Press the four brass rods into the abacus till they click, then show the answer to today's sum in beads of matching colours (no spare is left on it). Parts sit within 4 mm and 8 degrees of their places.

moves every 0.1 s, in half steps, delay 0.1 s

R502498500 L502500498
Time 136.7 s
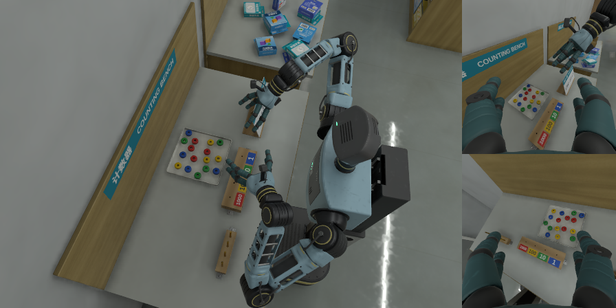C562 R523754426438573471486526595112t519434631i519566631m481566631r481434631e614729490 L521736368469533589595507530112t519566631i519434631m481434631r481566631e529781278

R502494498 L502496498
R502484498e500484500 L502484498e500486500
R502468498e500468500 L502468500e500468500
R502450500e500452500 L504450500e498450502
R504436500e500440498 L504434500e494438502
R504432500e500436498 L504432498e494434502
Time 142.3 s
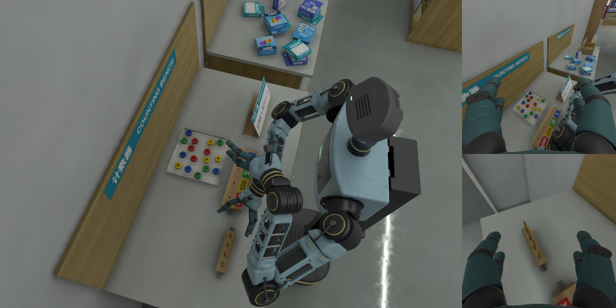C562 R513797338448562441425500566112t519434631i519566631m481566631r481434631e565777442 L521706368469533589595507530112t519566631i519434631m481434631r481566631e529751278

R495510492t500504500i500495500m500495500r500505500
R487522483t500512500i500488500m500488500r500512500
R480544475t500512500r500512500
R478560473t500511500i500489500m500489500r500511500
R482570477t500511500i500489500m500489500r500511500e504508476
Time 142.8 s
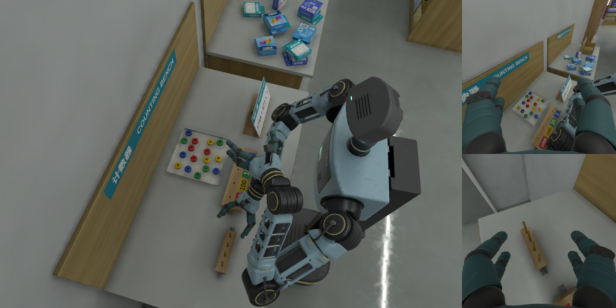C562 R511801335448562441425500566094t519445631i519555631m481555631r481445631e565777440 L521706368469533589595507530112t519566631i519434631m481434631r481566631e529751278

R489568485t500511500i500489500m500489500r500511500
R495558492t500511500i500489500m500489500r500511500
R500544498t500511500i500489500m500489500r500511500
R502526500t500511500i500489500m500489500r500511500
R502512502t500511500i500489500m500489500r500511500
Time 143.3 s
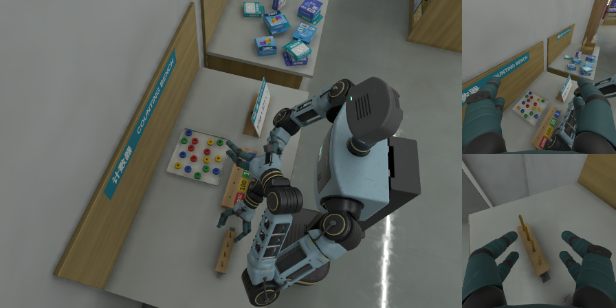C562 R508813332448562441425500566063t519462631i519541632m481541632r481460632e566779436 L521706368469533589595507530112t519566631i519434631m481434631r481566631e529751278

Rt500512500i500489500m500488500r500511500
Rt500512500i500488500m500488500r500512500
Rt500506500i500488500m500488500r500512500
Rt500505499i500494499m500494499r500506499
hold
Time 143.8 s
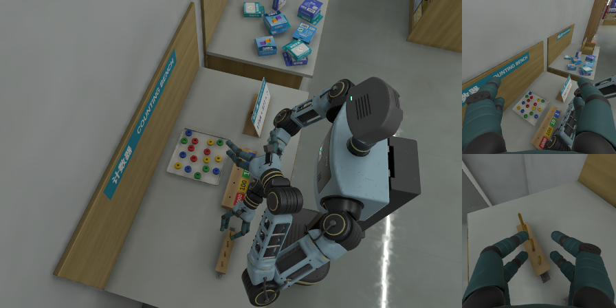C562 R508814332448562441425500566032t519477631i519525632m481524632r481476632e567780435 L521706368469533589595507530112t519566631i519434631m481434631r481566631e529751278

R502500502t500506499i500494498m500494498r500506498
R502512502t500501500i500497500m500498500r500503500
R502528502t500503499i500492498m500493498r500508498
R502536500t500498501i500500501m500500501r500500501
R502534502
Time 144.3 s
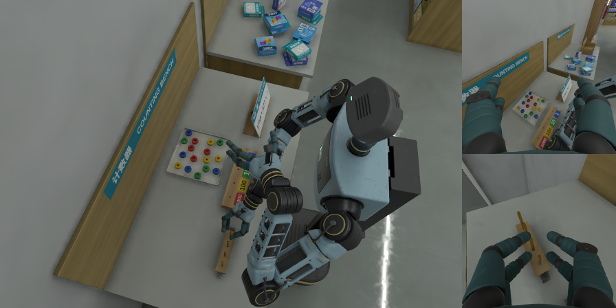C562 R508817332448562441425500566022t519481630i519518630m481519630r481482630e567780435 L521706368469533589595507530112t519566631i519434631m481434631r481566631e529751278

R502522502r500497501
hold
hold
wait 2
R502500502t500506500i500495500m500494500r500505500
hold
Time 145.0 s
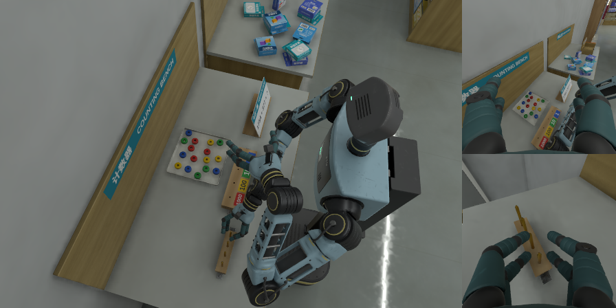C562 R508821332448562441425500566026t519479632i519520631m481521631r481479631e569781434 L521706368469533589595507530112t519566631i519434631m481434631r481566631e529751278

Rt500506500i500494500r500505500
Rt500506500i500494500m500494500r500505500
Rt500506500i500495500m500494500r500505500
Rt500506500i500494500r500505500
Rt500506500i500494500m500494500r500505500
